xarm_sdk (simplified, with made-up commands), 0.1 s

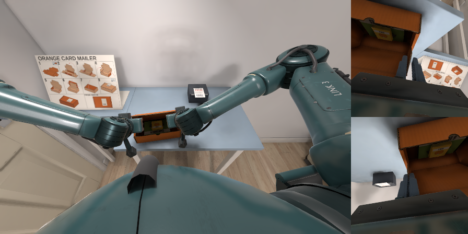R 446 -95 118, 71 -1 -70, -2 100 -3, 2. L 444 101 124, 70 -2 -71, 5 100 3, 13. Base. Head -11 49. Camera 106 -15 515, 65 -13 -75, -20 -98 0
right.set_servo_cartesian([446.2, -95.0, 118.1, -177.2, 45.4, -176.8])
right.set_gripper_position(17)
left.set_servo_cartesian([443.6, 101.5, 124.4, 178.0, 44.5, 175.4])
left.set_gripper_position(103)
base.move(0.0, 0.0, 0.0)
head.move(-11.4, 48.6)

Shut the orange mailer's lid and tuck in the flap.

right.set_servo_cartesian([445.5, -95.3, 115.4, -177.0, 44.3, -176.4])
right.set_gripper_position(23)
left.set_servo_cartesian([434.0, 106.7, 136.1, 177.9, 44.5, 175.4])
head.move(-11.6, 48.5)
